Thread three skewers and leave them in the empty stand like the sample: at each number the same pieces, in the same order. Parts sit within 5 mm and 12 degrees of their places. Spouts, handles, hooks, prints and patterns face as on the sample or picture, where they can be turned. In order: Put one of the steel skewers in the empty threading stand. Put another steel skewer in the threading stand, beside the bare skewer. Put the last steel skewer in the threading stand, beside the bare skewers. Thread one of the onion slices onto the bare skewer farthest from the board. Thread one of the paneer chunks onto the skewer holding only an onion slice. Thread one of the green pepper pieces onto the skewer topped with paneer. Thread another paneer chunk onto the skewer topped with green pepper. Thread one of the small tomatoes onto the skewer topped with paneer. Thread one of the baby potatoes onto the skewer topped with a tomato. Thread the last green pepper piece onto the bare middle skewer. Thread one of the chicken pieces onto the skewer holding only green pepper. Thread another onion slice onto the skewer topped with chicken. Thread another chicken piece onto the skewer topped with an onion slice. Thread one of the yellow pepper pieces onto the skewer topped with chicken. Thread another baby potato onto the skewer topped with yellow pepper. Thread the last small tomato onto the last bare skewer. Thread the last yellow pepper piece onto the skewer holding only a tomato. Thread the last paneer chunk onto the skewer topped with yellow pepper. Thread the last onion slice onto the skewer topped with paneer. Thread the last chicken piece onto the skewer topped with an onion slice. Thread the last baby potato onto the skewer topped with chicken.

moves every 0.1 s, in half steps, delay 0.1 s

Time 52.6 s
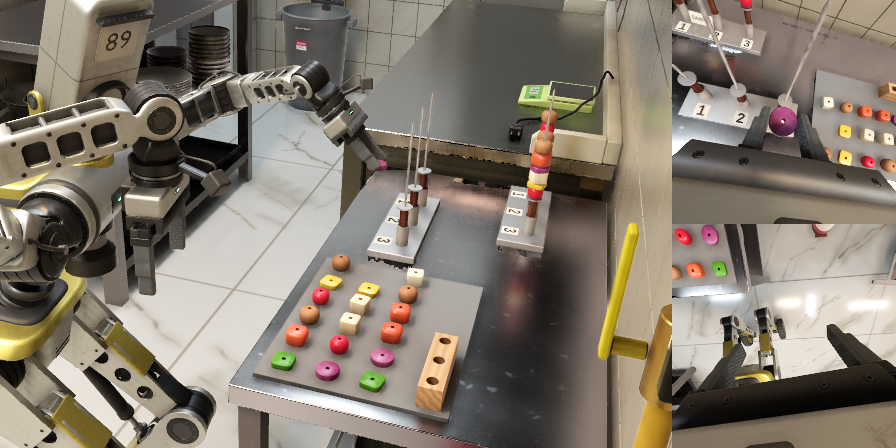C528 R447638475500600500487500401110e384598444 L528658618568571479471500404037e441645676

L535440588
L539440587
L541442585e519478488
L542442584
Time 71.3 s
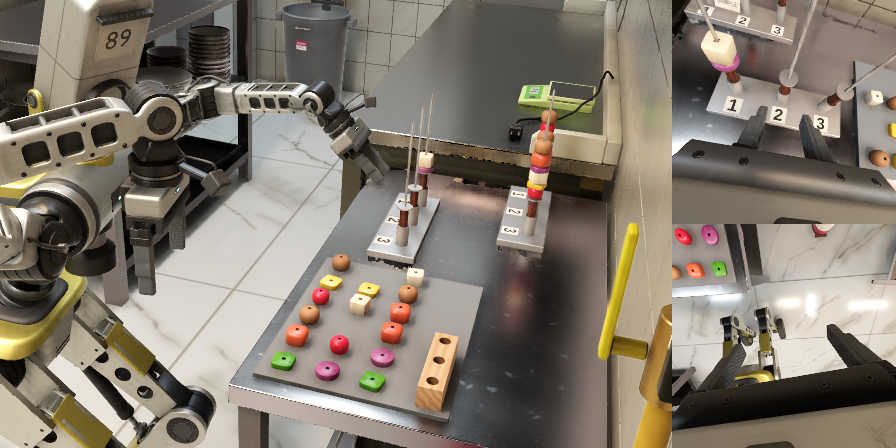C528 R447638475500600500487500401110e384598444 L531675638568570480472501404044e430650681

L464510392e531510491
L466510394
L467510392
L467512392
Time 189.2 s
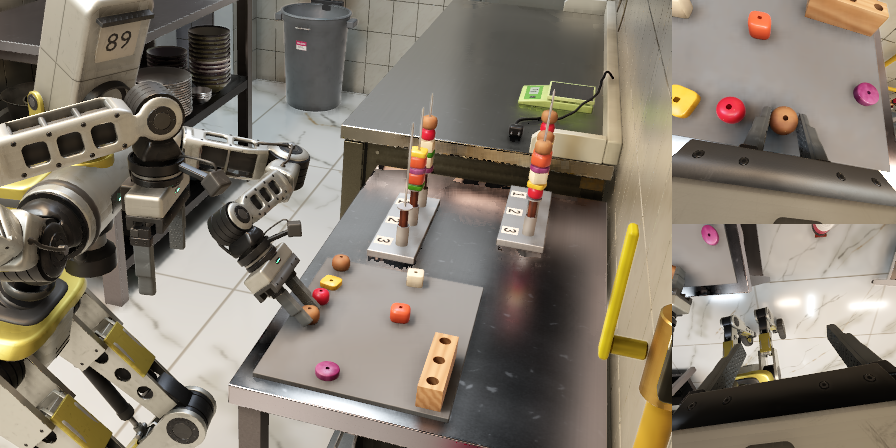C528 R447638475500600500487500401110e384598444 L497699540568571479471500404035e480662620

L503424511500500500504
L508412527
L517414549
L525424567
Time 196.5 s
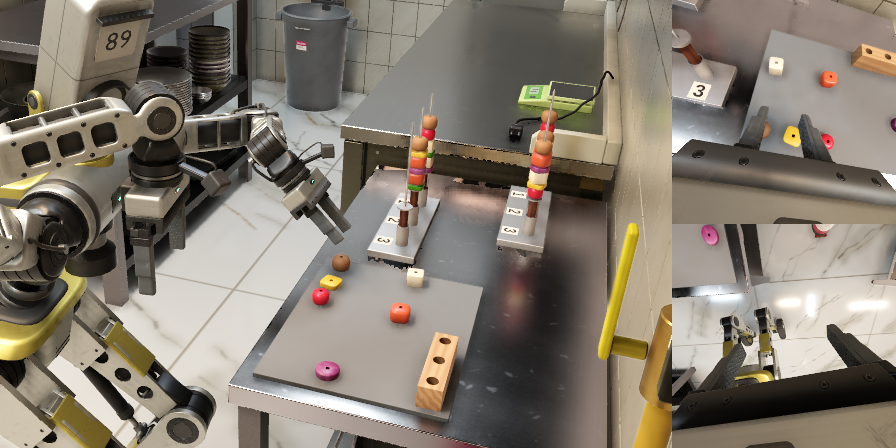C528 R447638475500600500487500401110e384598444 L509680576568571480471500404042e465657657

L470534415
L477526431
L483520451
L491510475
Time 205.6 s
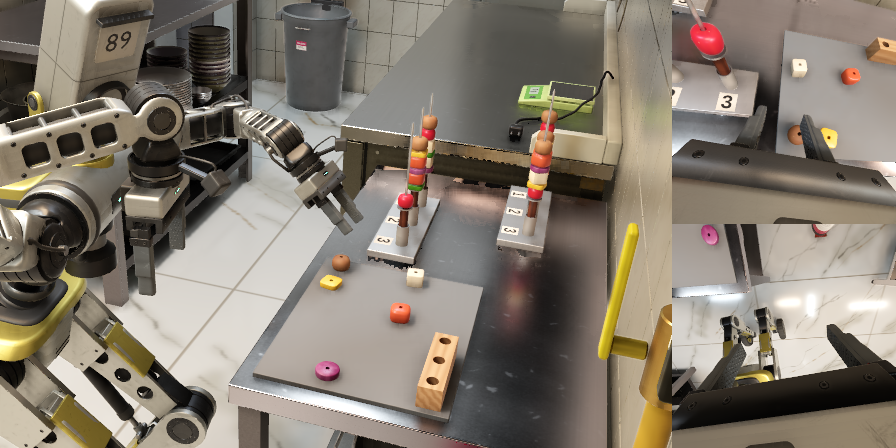C528 R447638475500600500486500401110e384599444 L515683592565571472460500408047e449658671

L468524412500510500500
L474520429
L480514448500504500500
L489508473
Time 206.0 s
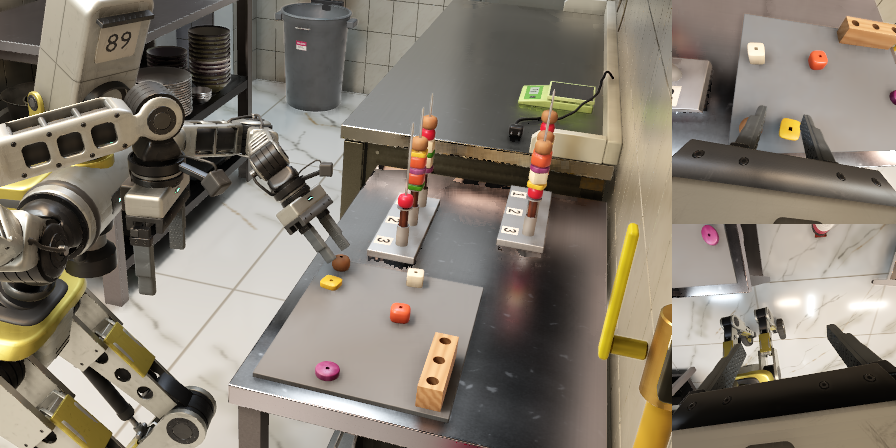C528 R447638475500600500487500401110e384599444 L508687574563570468454500411047e460664661

L497502492
L500500500
hold
L500502500
L501516501499502501500
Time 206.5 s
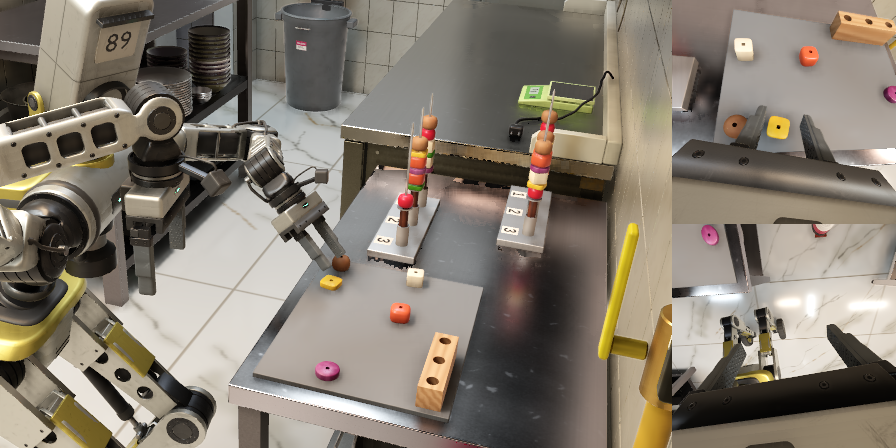C528 R447638475500600500487500401110e384599444 L506688570563570467453500412047e462666658

L501532501
L501544501500502500500
L500546500
L499534501
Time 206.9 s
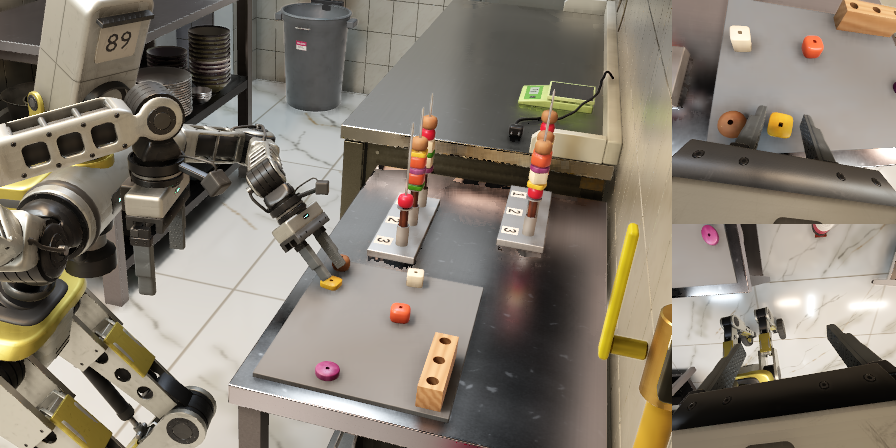C528 R447638475500600500487500401110e384599444 L507695570562571466452500412047e460668659

L499522501
L500512500
hold
hold
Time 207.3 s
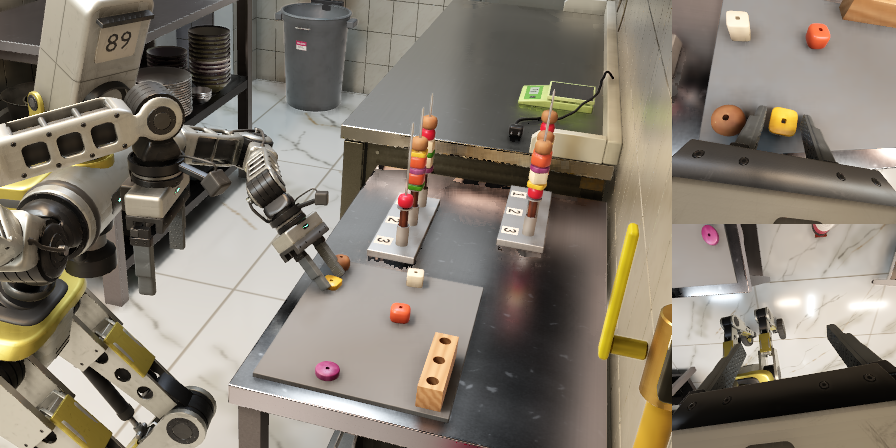C528 R447638475500600500487500401110e384599444 L507700570562571466452500412047e459671659

L499498499500500500497
hold
L500500500500500500497
hold
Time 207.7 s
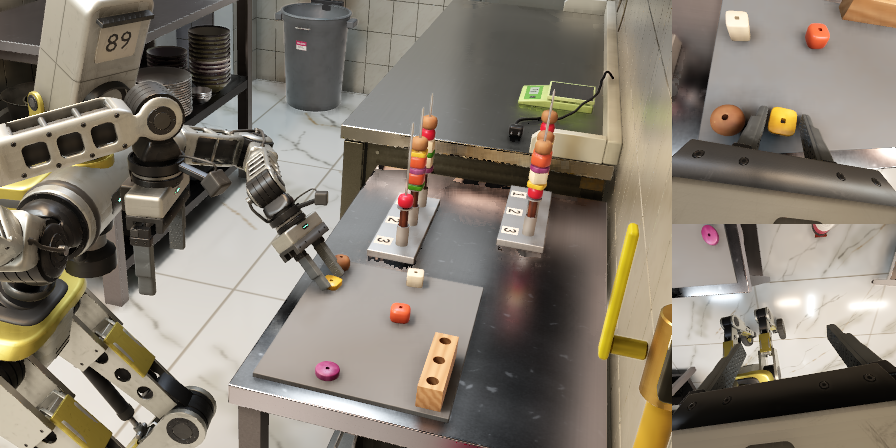C528 R447638475500600500487500401110e384599444 L506700570562571466452500412041e459671659

L500500500500500500497
hold
L500500500500500500497
hold
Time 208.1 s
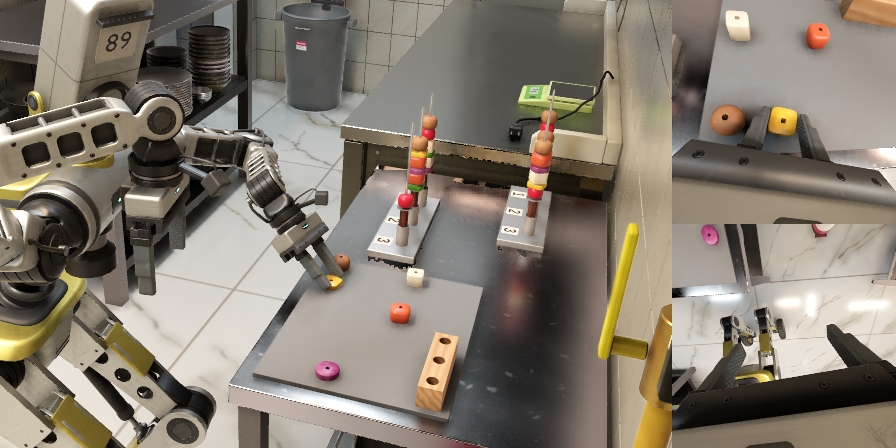C528 R447638475500600500487500401110e384599444 L506700570562571466452500412036e459671659

L500500500500500500497
hold
L500496500
L500474500500500500497
L501446501e513470498
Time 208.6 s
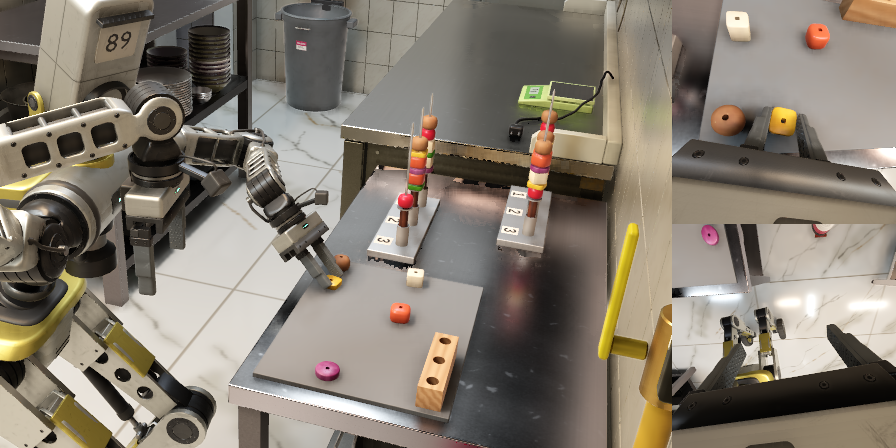C528 R447638475500600500487500401110e384599444 L506699570562571466452500412034e459671659

L504422507500498500500
L508406518500496500500
L514402532500494500500
L521404545500492500500
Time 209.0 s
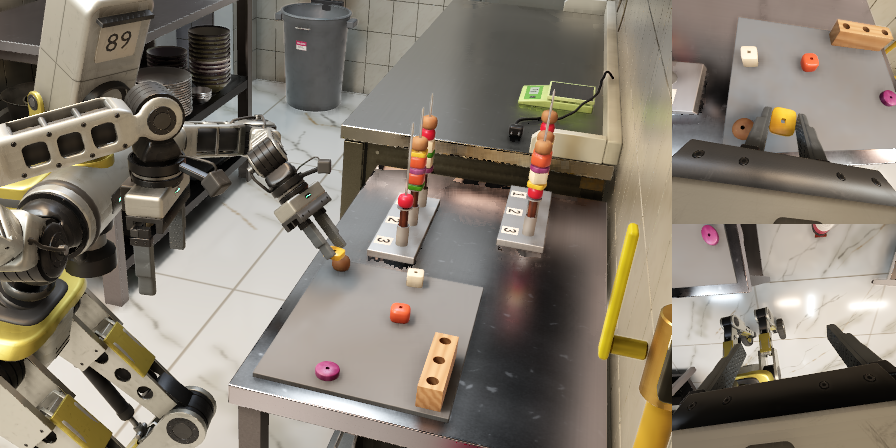C528 R447638475500600500487500401110e384599444 L507681573563570467454500411033e461663659

L526410557500492500500
L529414563500492500500
L530416567500490500500
L530416567500490500500
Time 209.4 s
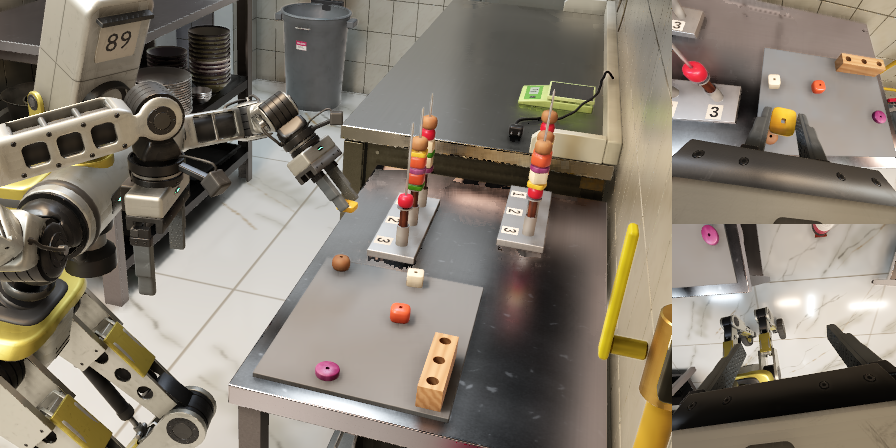C528 R447638475500600500487500401110e384599444 L512665583564571470458500409033e459654663

L530416567500490500500
Re499500499 L532416566500490500500e493464507
L535418565501492499500
L537422565501492499500
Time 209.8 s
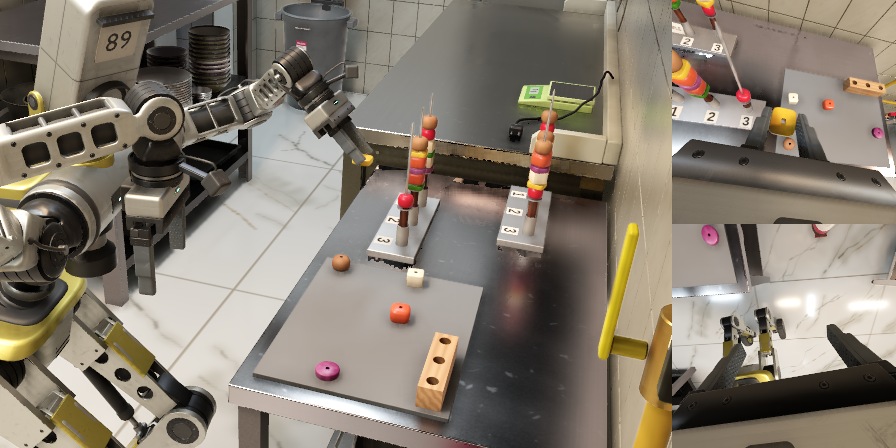C528 R447638475500600500487500401110e384599444 L519647597566571475465499406033e457647666

L544428564500492500500
L547436558500494500500
L545454545
L539472531501496499500
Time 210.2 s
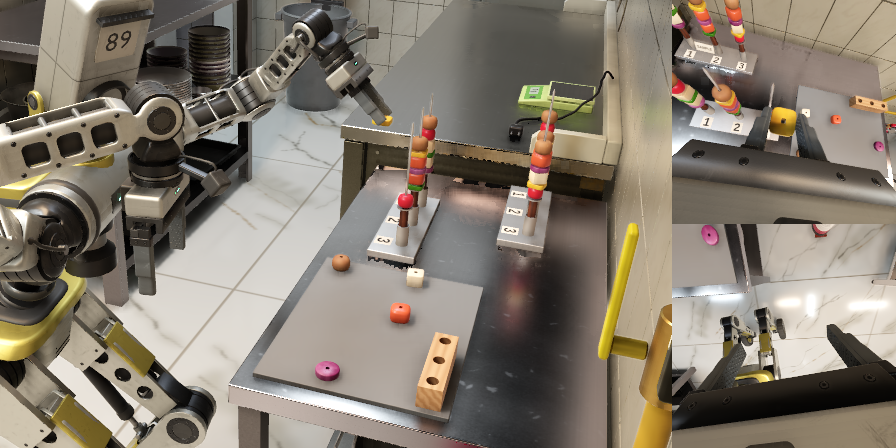C528 R447638475500600500487500401110e384598444 L529630612567571478470500405033e458641664

L526486516
hold
hold
hold
L529504492500500500496
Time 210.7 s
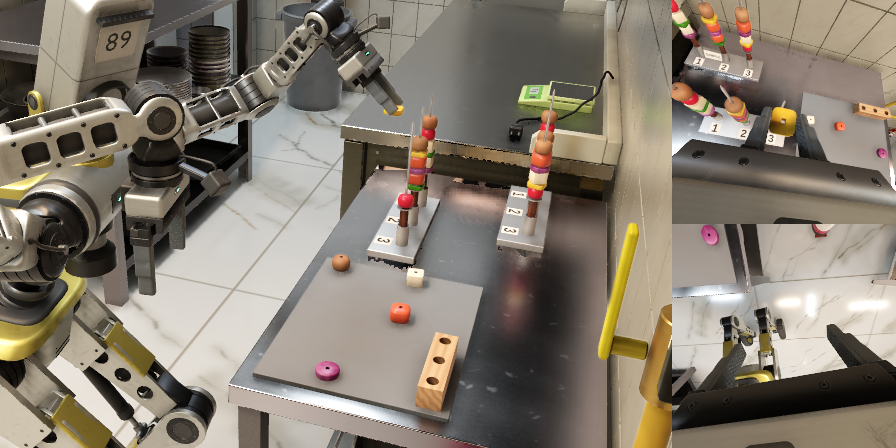C528 R447638475500600500487500401110e384598444 L534627615568571480471500404033e460639662

L555506486
L550508484
L531508491
L514508497
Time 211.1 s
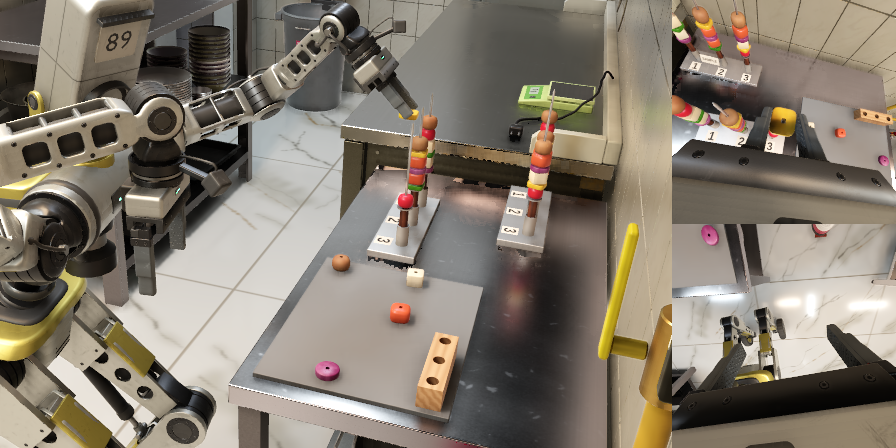C528 R447638474500600500486500401110e384598444 L542628613567571480471500404033e464639658

L504514498
L500518500
L500522500
L501526501
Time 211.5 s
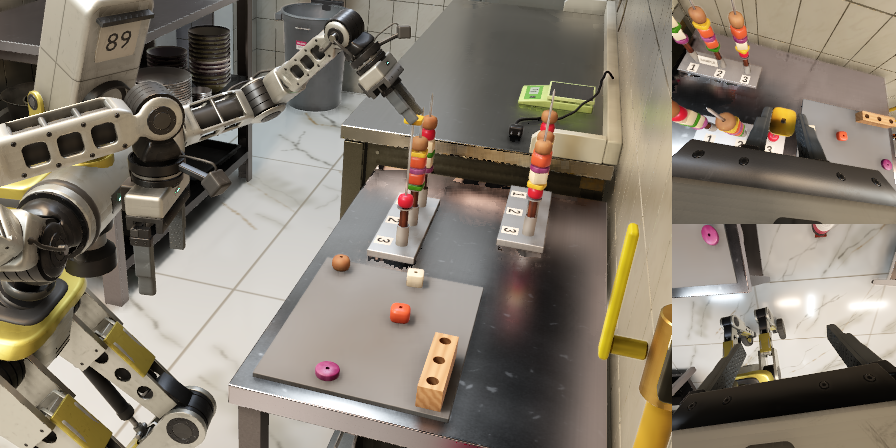C528 R447638475500600500487500401110e384598444 L543631612568571480471500404032e465640658

L501536501
hold
L504528501
hold
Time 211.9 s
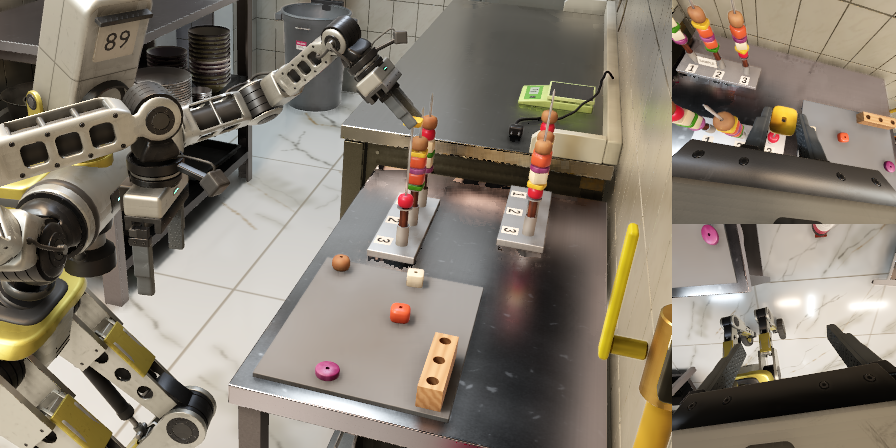C528 R447638474500600500487500401110e384598444 L543633612570569479471500404033e463642659

hold
L503512500500500506492
L501502499500500506510
hold
L500496500
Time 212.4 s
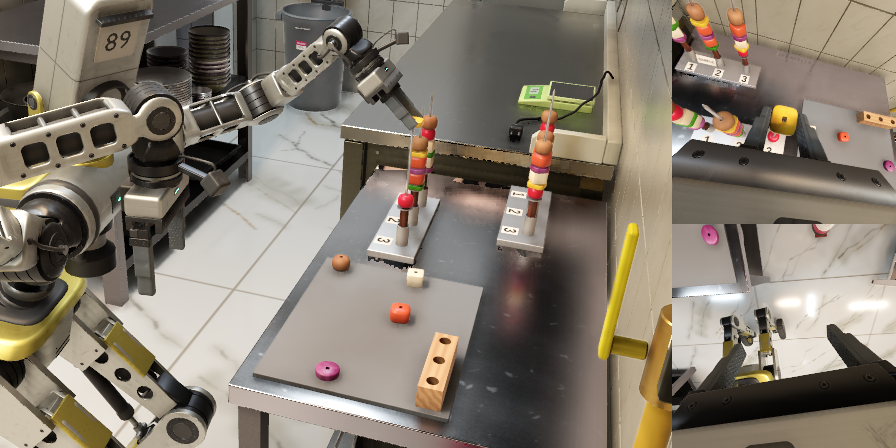C528 R447638475500600500487500401110e384599444 L543634612568570479471500404043e464642659

hold
L500496500500500497500
L500486500497502486500
L500474500492504473500
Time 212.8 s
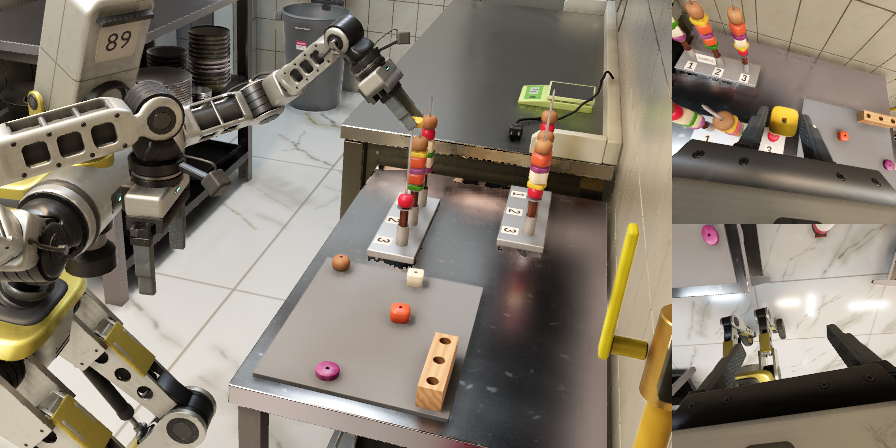C528 R447638475500600500487500401110e384598444 L544633612568570479471500404043e464642658

L500472500488506466500
L504478498489508465492
L504488498489508465500
L504494498486508465500
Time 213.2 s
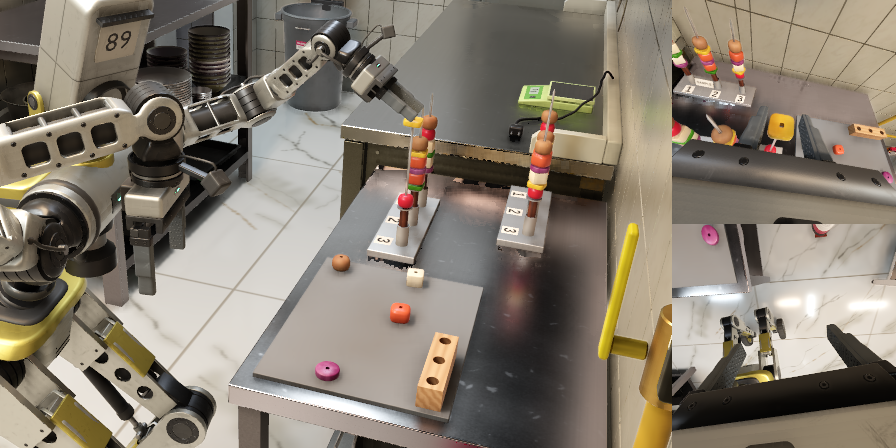C528 R447638475500600500487500401110e384598444 L544628612581552472467500406041e458646664

L503498500486506465492
L501498499486506465500
L500500497486506465492
L499502499488506469500
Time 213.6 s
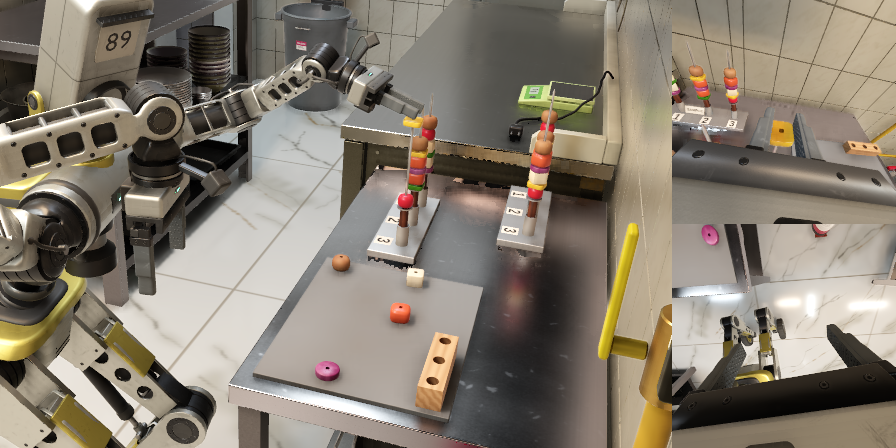C528 R447638475500600500487500401110e384598444 L545627612589526464463500407027e450652671

L497508500492506482497
L499512499497502492500
L501516499
L504522498500500500500
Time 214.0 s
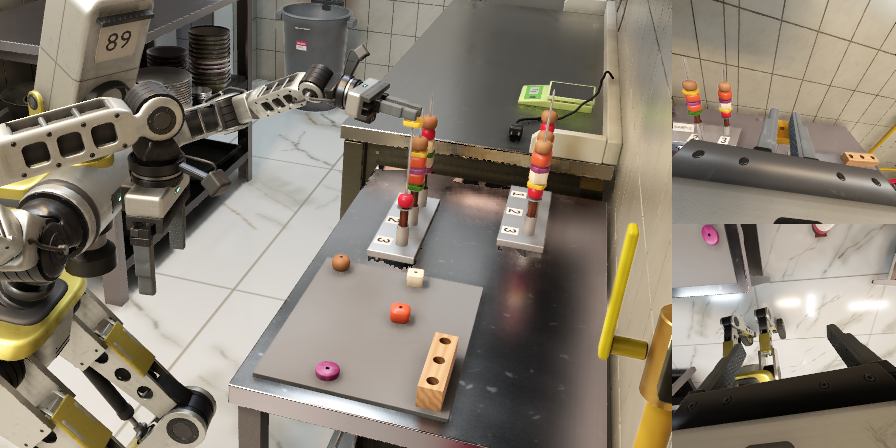C528 R447638475500600500487500401110e384598444 L544628612591510460460500408016e444655674

L506536500
L507554501
L507578501
L509594503e480508509
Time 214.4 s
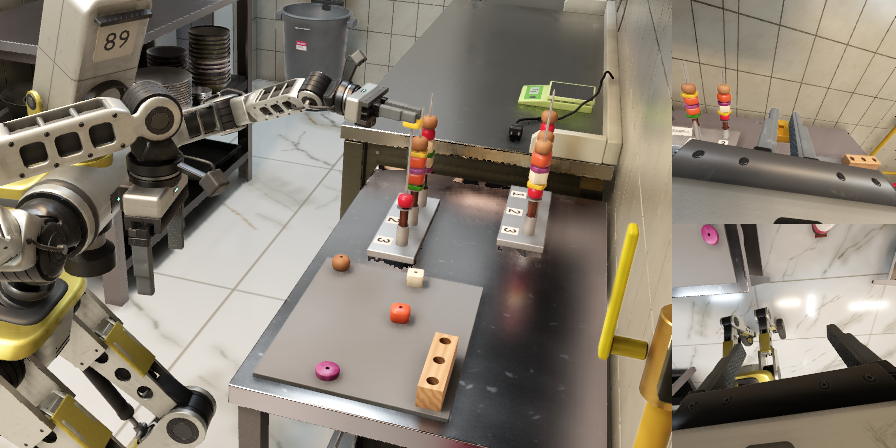C528 R447638474500600500487500401110e384598444 L544630611591506459459501409016e443656675

L507600501
L507600501
L507602501
L506602503
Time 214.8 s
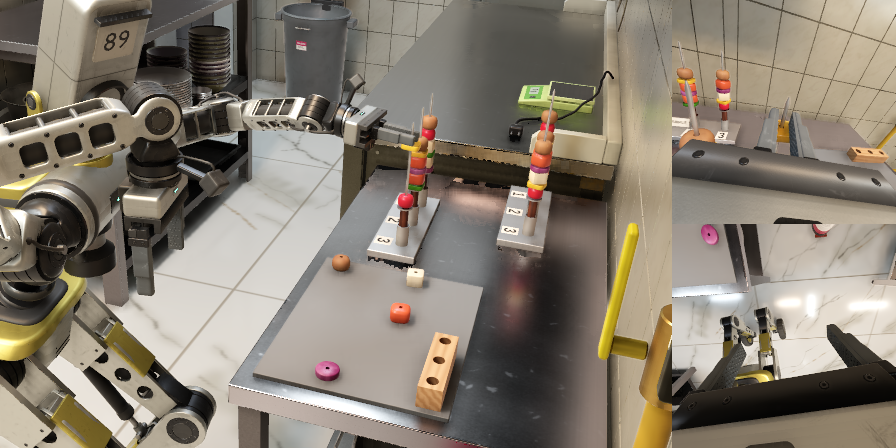C528 R447638474500600500487500401110e384598444 L544643611591506459459501409016e439658676

L504602501
L504600501
L506600503e493546490
L506598503e494554486
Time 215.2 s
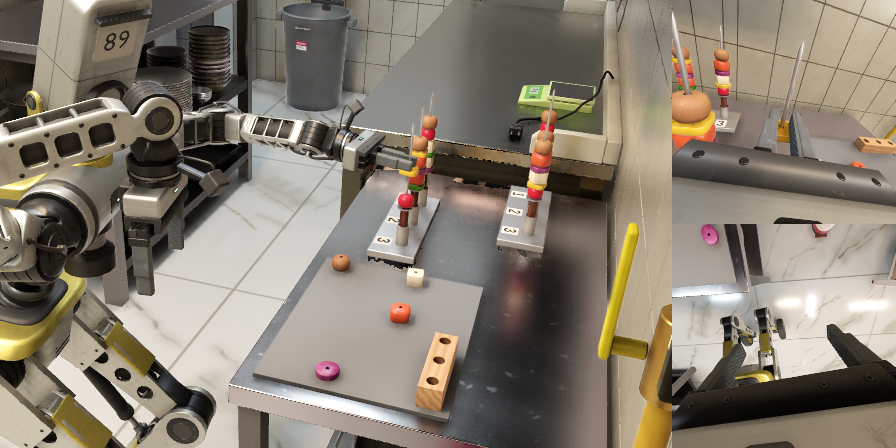C528 R447638474500600500487500401110e384598444 L544654611591506459459501409016e437664676

L506588503e493548487
L503572503e494530492
L503554503e496516496
Le500506497
